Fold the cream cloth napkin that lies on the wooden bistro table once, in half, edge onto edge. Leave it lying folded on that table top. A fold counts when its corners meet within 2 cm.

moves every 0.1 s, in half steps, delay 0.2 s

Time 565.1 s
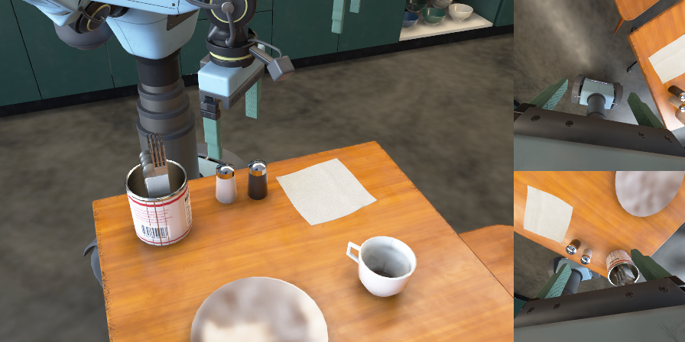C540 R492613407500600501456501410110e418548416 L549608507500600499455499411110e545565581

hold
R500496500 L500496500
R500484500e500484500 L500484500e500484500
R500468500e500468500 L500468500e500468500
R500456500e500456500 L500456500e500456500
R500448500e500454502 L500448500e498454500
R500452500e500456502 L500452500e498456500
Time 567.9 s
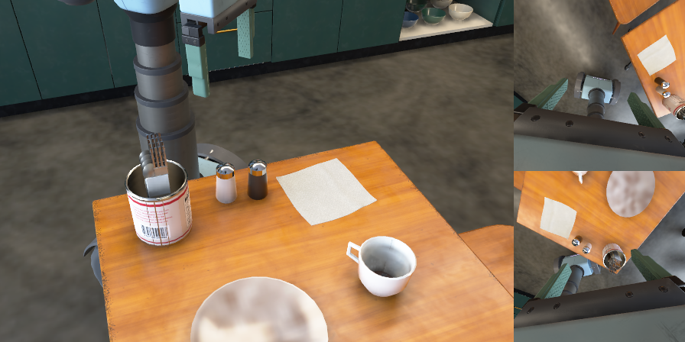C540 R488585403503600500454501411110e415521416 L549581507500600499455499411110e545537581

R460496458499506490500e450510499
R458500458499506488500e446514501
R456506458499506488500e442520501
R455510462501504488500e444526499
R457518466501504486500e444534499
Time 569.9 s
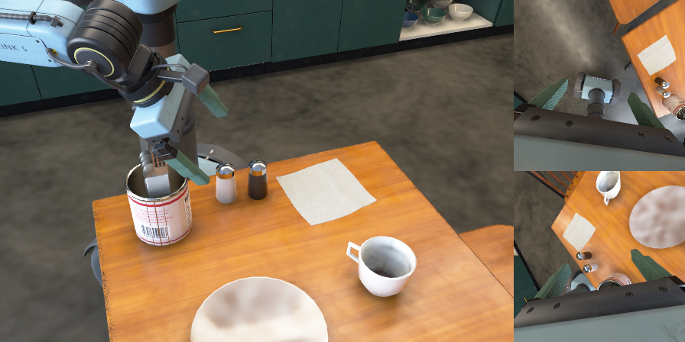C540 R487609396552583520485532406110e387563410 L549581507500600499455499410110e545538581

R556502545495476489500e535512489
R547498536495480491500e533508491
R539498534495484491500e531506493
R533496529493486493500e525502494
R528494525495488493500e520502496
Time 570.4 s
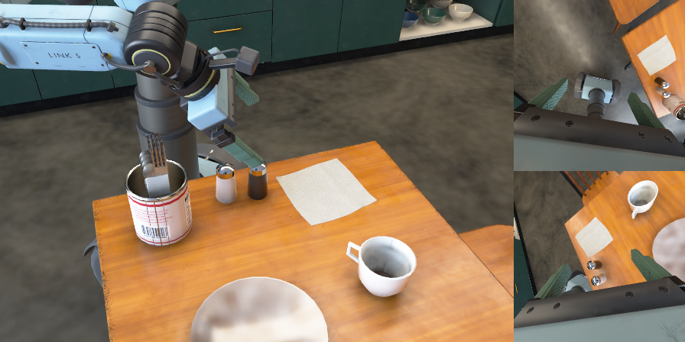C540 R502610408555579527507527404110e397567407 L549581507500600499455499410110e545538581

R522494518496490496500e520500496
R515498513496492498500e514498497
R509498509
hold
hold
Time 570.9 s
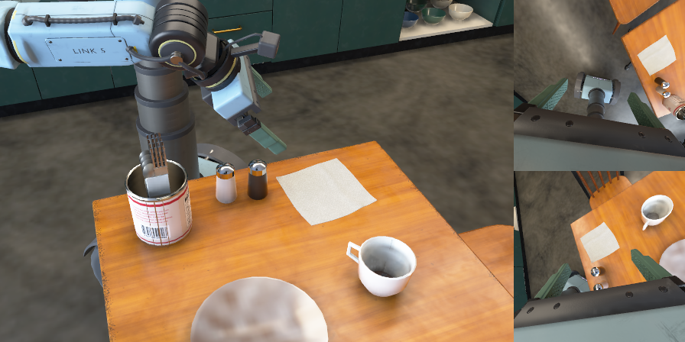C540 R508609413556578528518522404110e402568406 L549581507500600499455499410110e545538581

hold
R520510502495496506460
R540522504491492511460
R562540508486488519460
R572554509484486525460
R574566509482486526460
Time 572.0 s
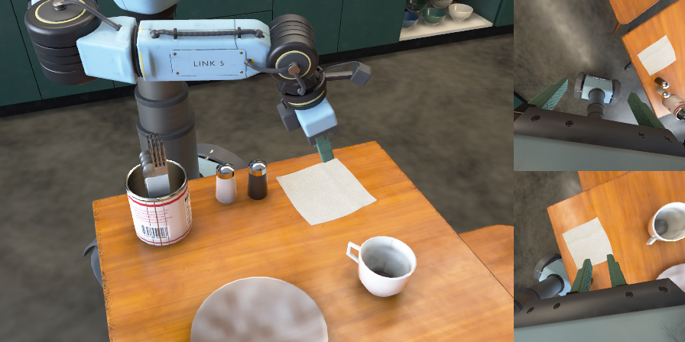C540 R530629416528594518529510405028e440574409 L549581507500600499455499410110e545538581

R532594501480486526500
R526590500480486522500
R516570499487492515500
R508546499
R502522498
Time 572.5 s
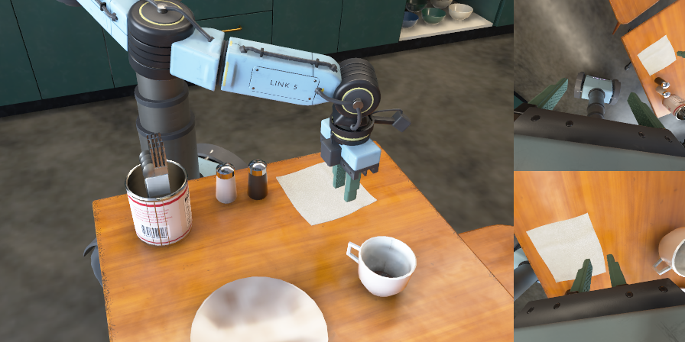C540 R541652416503600502541501409028e467582426 L549581507500600499455499410110e545538581

hold
R502500500
hold
hold
R500504502
R502510502500498500500
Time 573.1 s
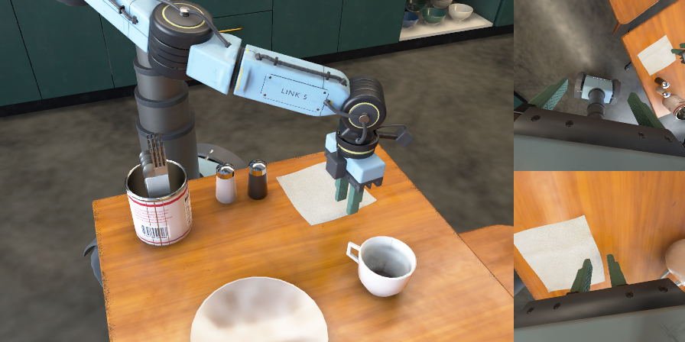C540 R542659416500600500542500409028e471585431 L549581507500600499455499410110e545538581

R504512504
R504510504
R502510504
R502510504500498500500
R502512504
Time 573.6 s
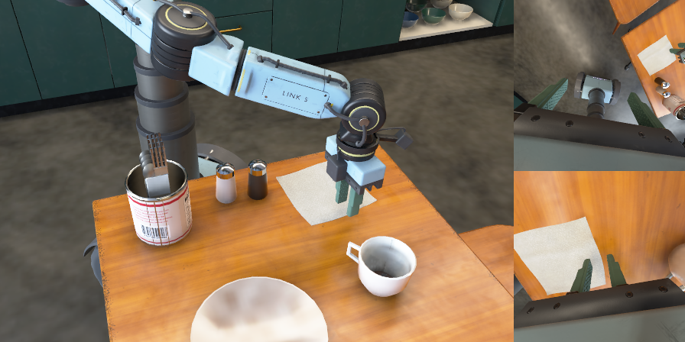C540 R543661417500600500543500410028e472586432 L549581507500600499455499410110e545538581

R502512504
R502510502
R502510502
R500512502
R500512500
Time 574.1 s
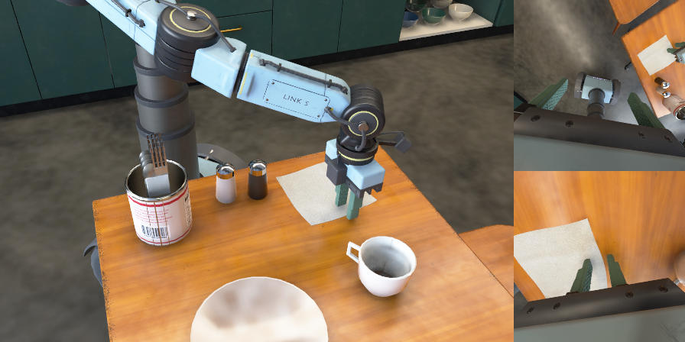C540 R543664418500600500544500410028e473587434 L549581507500600499455499410110e545538581

R500500500
R500500500
hold
hold
hold
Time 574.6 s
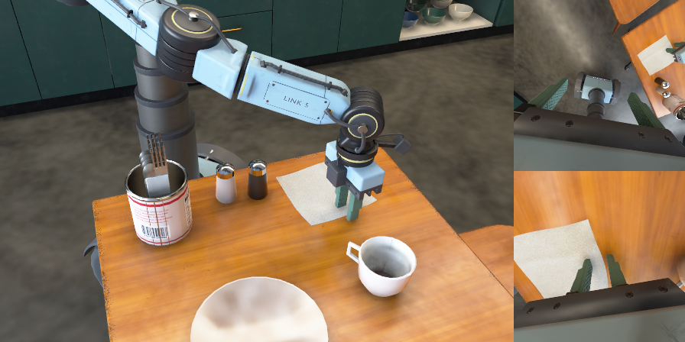C540 R543665418500600500544500410028e473588435 L549581507500600499455499410110e545538581

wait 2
R500504498
R500506498500500500493
hold
R498506502
R498506500500500500497
R498506500500500500490
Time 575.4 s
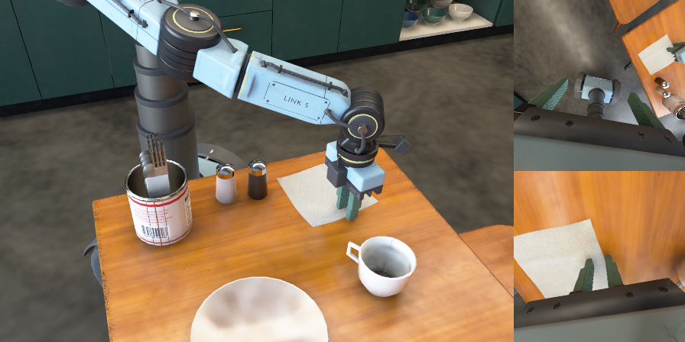C540 R543665418501600500544500410022e474588435 L549581507500600499455499410110e545538581

hold
R500506500500500500510
hold
hold
hold
hold
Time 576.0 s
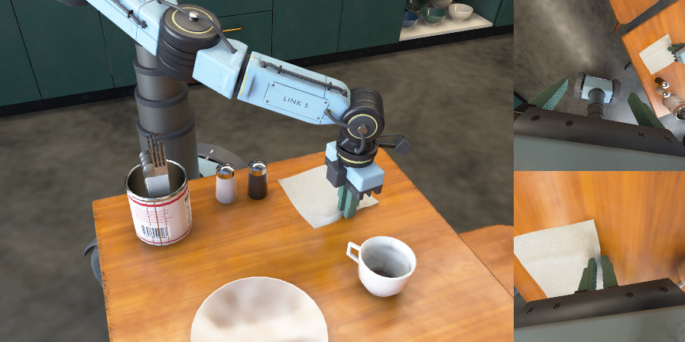C540 R543665419500600501544500410011e473588435 L549581507500600499455499410110e545538581

hold
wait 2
R498506500500500500493
R498506502
hold
hold
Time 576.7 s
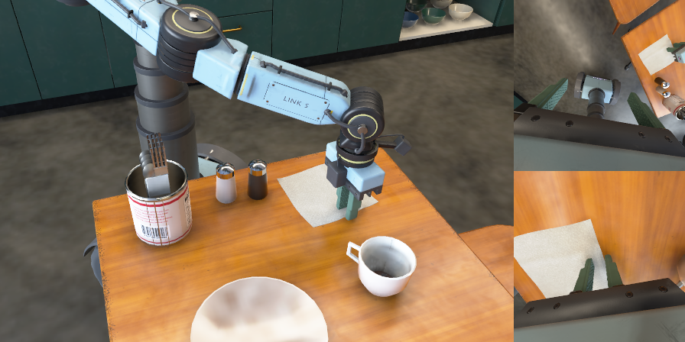C540 R543665418501600500544500410021e473588435 L549581507500600499455499410110e545538581

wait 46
R498506502500500502493
hold
hold
R498506500498500500504
R498506500500500500495
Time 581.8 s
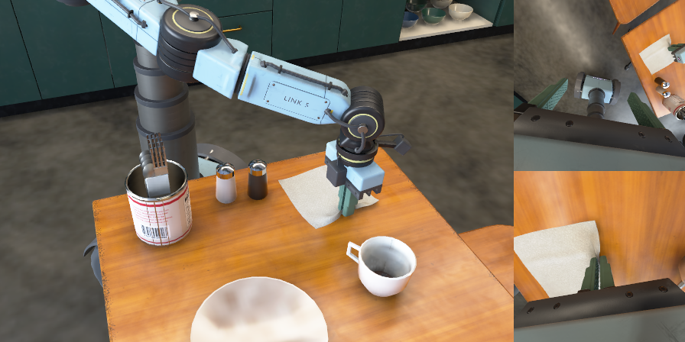C540 R543665419500600501544501410005e473588435 L549581507500600499455499410110e545538581

R498506500500500500500
hold
R498506502
hold
hold
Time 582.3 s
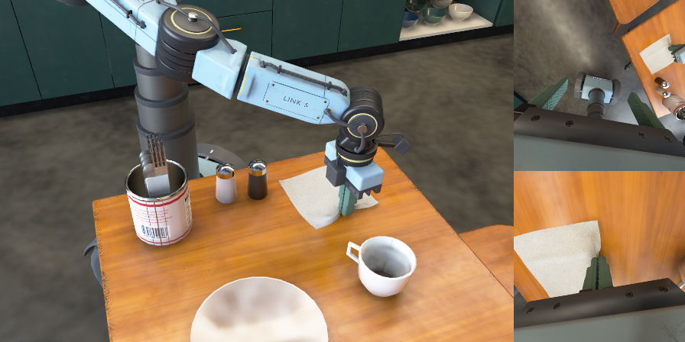C540 R543665419500600500544500410002e473588434 L549581507500600499455499410110e545538581

R498496504496498498500
R498484504492498495500
R497466506481500492500
R495456514471500487500
R490454525467500483500
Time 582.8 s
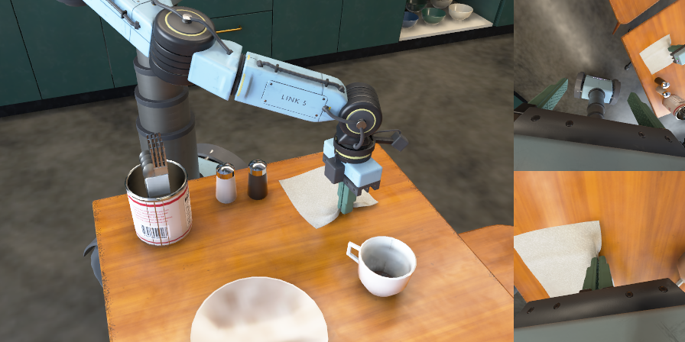C540 R543663419502600497544497410002e470587431 L549581507500600499455499410110e545538581

R485458529467500483500
R485470533467500485500
R487480531469500485500
R492490519481500490500
hold
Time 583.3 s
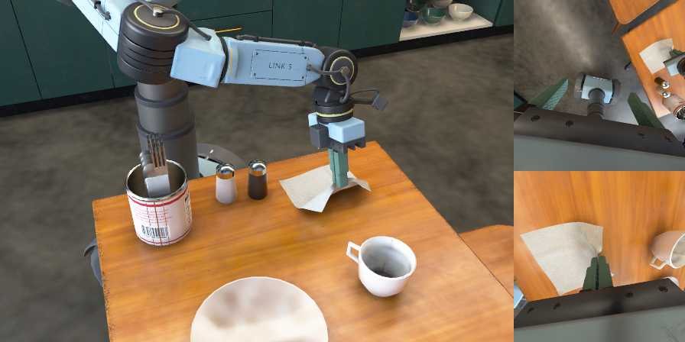C540 R540653426516594469541465416002e462581422 L549581507500600499455499410110e545538581

hold
hold
hold
hold
hold
R492502517496500498500e502494500
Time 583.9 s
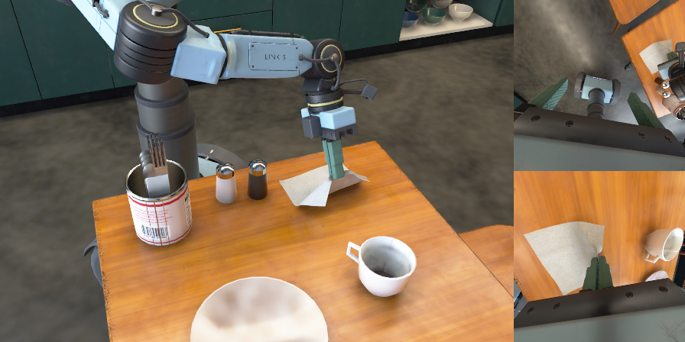C540 R539651428520590461540456419002e461581421 L549581507500600499455499410110e545538581

R485502535494498497500
R478508548
R475516554
R477526550
R480534544
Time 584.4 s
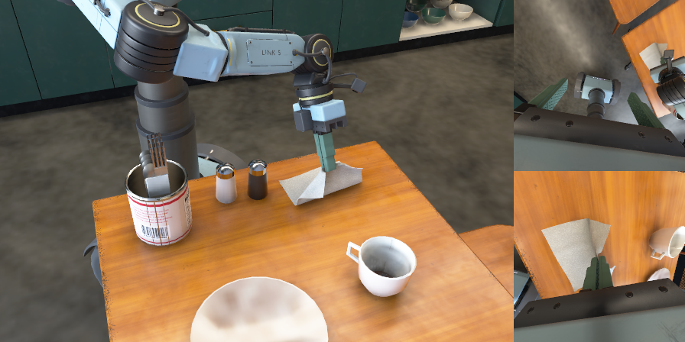C540 R535653436521589459540454421002e461581421 L549581507500600499455499410110e545538581

R487534531
R492530519
R495522510
R497514506
hold
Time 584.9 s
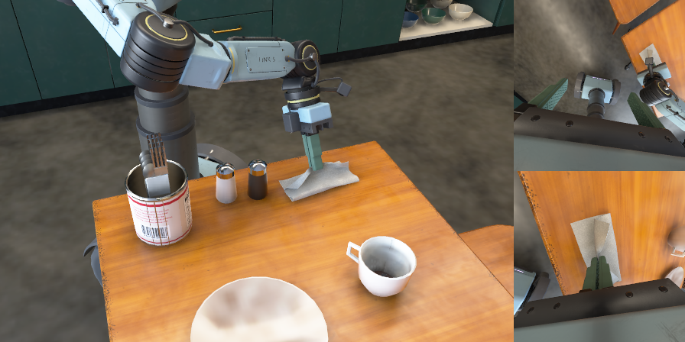C540 R531661445521589459540454421002e463586424 L549581507500600499455499410110e545538581

R500502500
hold
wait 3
R500498502498498500522
R498498504
R500498504498498498500
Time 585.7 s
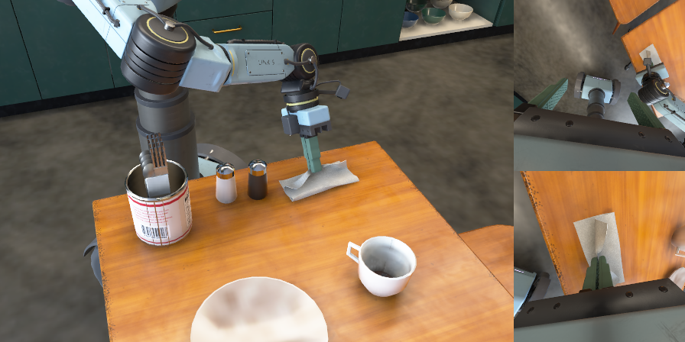C540 R531662445521589459540454421003e463587425 L549581507500600499455499410110e545538581

R500496502500500500508
R498488504504500502500
R498472504508500505528
R498450502517500510500
R500430502529500515540e488456477
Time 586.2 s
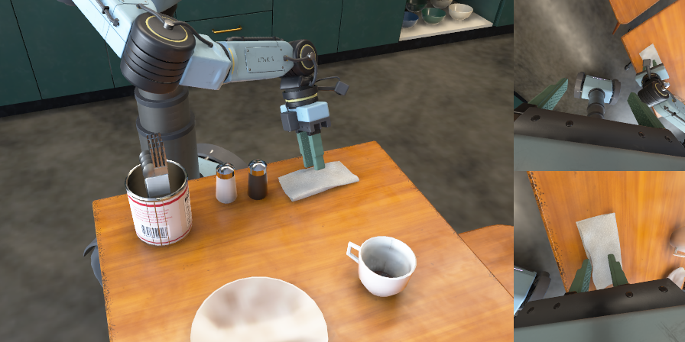C540 R530660446521589460541455421038e463587424 L549581507500600499455499410110e545538581

R502416496533500517540e492450479
R505412492535500517537
R505424490535500517500
R505442492531500515500
R502468496519500510500
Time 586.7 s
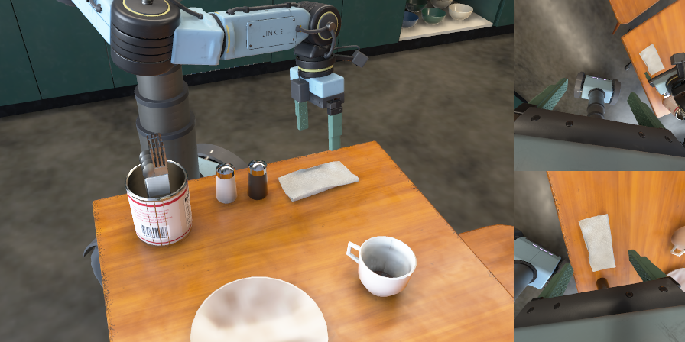C540 R531639445508599485546483413109e460576419 L549581507500600499455499410110e545538581

hold
hold
hold
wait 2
R500502500
hold
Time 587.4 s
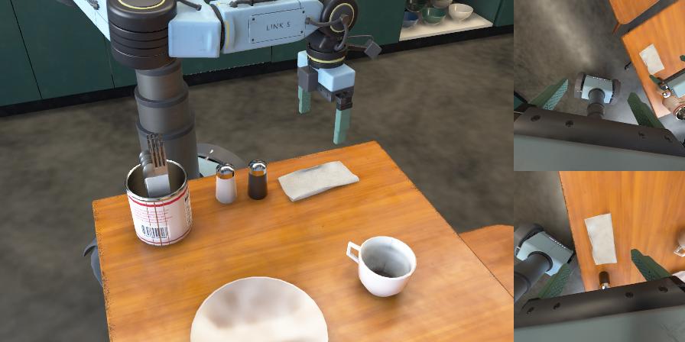C540 R531634444502600497546496411110e460574419 L549581507500600499455499410110e545538581

hold
hold
hold
hold
hold
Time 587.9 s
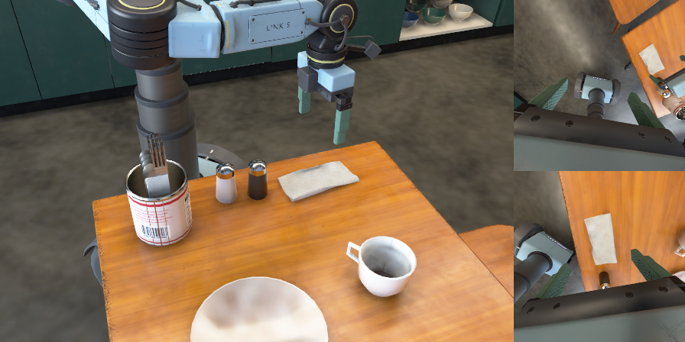C540 R531634444502600497546496411110e460574419 L549581507500600499455499410110e545538581

hold
hold
hold
hold
hold
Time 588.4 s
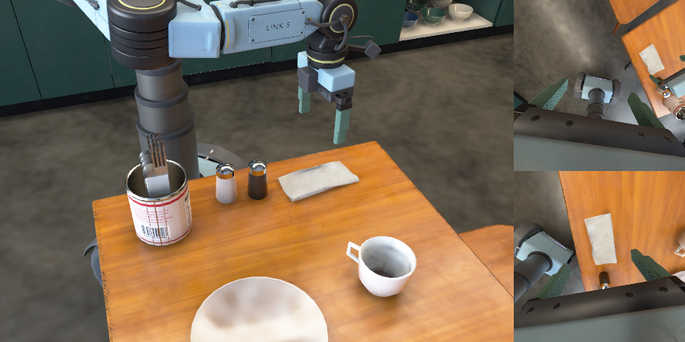C540 R531634444502600497546496411110e460574419 L549581507500600499455499410110e545538581

done
